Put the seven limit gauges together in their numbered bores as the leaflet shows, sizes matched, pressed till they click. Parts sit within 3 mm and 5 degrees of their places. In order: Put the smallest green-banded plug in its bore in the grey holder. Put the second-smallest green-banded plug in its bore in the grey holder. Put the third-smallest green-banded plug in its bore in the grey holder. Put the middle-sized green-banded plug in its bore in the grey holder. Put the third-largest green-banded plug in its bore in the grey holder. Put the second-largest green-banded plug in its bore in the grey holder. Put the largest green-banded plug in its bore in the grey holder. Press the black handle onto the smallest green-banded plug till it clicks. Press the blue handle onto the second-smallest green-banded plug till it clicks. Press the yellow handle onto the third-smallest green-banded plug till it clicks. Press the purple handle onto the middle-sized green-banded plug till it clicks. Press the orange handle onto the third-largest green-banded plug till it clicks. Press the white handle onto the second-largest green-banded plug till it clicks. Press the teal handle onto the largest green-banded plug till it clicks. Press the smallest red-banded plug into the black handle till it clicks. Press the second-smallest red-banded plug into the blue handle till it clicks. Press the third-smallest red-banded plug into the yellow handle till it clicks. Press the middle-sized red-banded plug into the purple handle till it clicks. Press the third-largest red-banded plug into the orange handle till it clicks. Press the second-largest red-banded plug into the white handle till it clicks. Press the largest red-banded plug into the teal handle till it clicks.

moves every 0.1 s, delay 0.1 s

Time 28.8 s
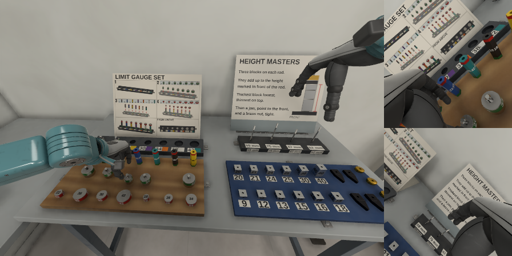C536 R572544330500600500497500600096t515488623i521606624m504606625e620544279 L449604332500600501493501400028t515483624i515423626m506456574e383558272

L501501498
hold
hold
L500508500t500495500i500505500e500501500
L500516500e500503500
L500518500t500495500i500506500
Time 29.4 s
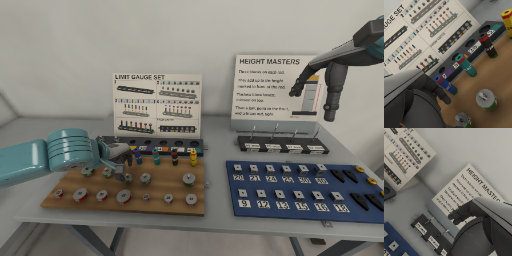C536 R572544330500600500497500600096t515488623i521606624m504606625e620544279 L450606331500600500493500400027t515482624i515424626m506456574e383558271

L500516500t500495500i500506500
L500511500i500506500
L500506500t500496500i500506500
Lt500496500i500506500
Lt499495500i500506500
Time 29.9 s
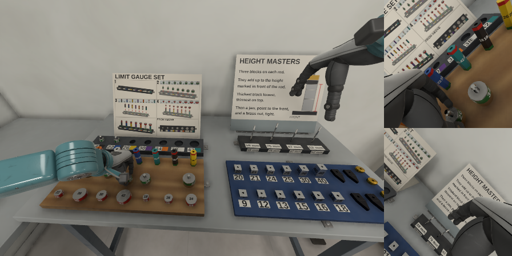C536 R572544330500600500497500600096t515488623i521606624m504606625e619544279 L450612331500600500493500400016t515475625i515433626m506456574e383561271

Lt500495500i501506500
Lt500498499i501504499
Lt500493498i501509497m500500498
Lt501488496i502513495m500500497
Lt502486496i502513496
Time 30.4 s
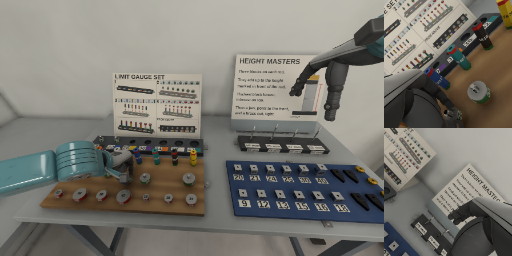C536 R572544330500600500497500600096t515488623i521606624m504606625e619544279 L450613331500600500493500400012t515474625i516437626m506456574e383561271

L500499500t502485496i502513496m500500497
L499493502m500500497
L499486505m500500497
L497478511m500500497
L495472518
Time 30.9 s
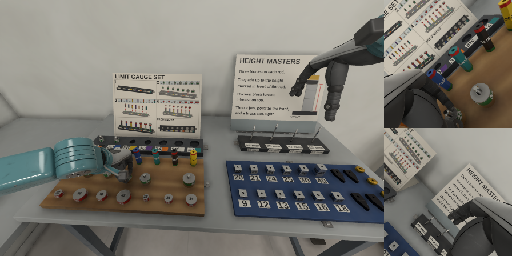C536 R572544330500600500497500600096t515488623i521606624m504606625e619544279 L450610332500600500493500400011t515473624i516437625m506456569e383560271

L493467526m500500497
L492465533
L490471540m500500497
L489481544e515490517
L488497546e516495517
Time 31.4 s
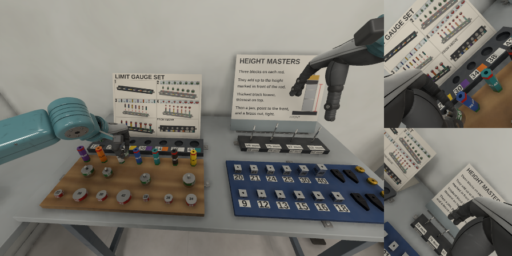C536 R572544330500600500497500600096t515488623i521606624m504606625e619544279 L446594347500600500493500400011t515473624i516437625m506456565e387553277

L488510546m500499498e518502517
L488521545e521508518
L489526543
L490527539
L491524534
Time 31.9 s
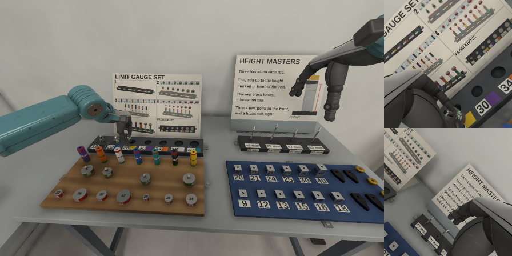C536 R572544330500600500497500600096t515488623i521606624m504606625e619544279 L440600370500600499493499400011t515473624i516437625m507455563e397555286

L493521525
L496518516
L498511507
hold
hold
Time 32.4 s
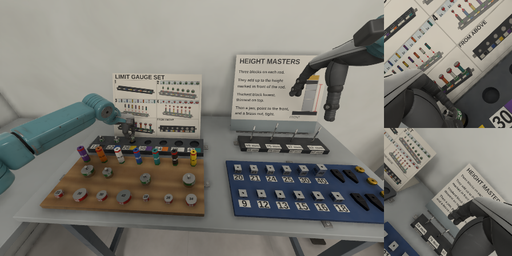C536 R572544330500600500497500600096t515488623i521606624m504606625e619544278 L438610382500600500493500400011t515473624i516437625m507455563e407559291

hold
L500503501
L499506502
L499507502
L500506501
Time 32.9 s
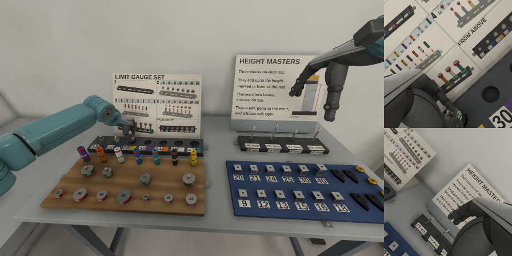C536 R572544330500600500497500600096t515488623i521606624m504606625e619544279 L437611382500600500493500400011t515473624i516437625m507455563e407560291

L501505500
L500506499
L500508500
L499509500
L499509500
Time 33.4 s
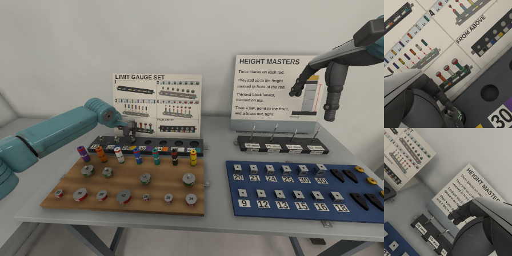C536 R572544330500600500497500600096t515488623i521606624m504606625e619544279 L437613383500600501493501400011t516473624i516438625m507455563e407561291

Lt502485496i501511497
hold
hold
hold
Lt500493498i501506498
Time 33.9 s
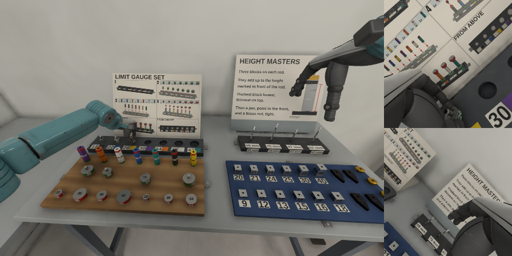C536 R572544330500600500497500600096t515488623i521606624m504606625e619544279 L437615383500600500493500400011t517473624i515438625m507455562e408562291

Lt500501500i500501500
Lt500501500i500499500
Lt500502500i500498500
Lt500502500i500498500
Lt500502500i500497500
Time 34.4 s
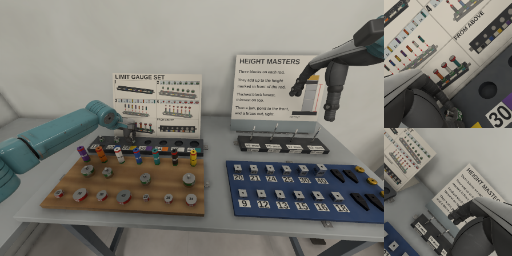C536 R572544330500600500497500600096t515488623i521606624m504606625e619544279 L437615383500600500493500400014t517475624i515436626m507455563e408562291

Lt500508500i500489500m500501504
Lt499511500i500482499
Lt499508500i500485499m500500506
Lt499503500i500494500m500500506
Lm500500506
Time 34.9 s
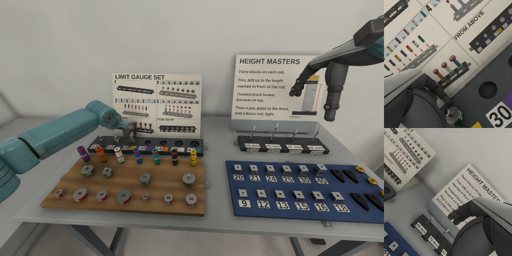C536 R572544330500600500497500600096t515488623i521606624m504606625e619544279 L437615383500600500493500400032t516485624i515420625m507456567e408562291

Li500502501m500501505
hold
Li500501500
L500496500
L500489500
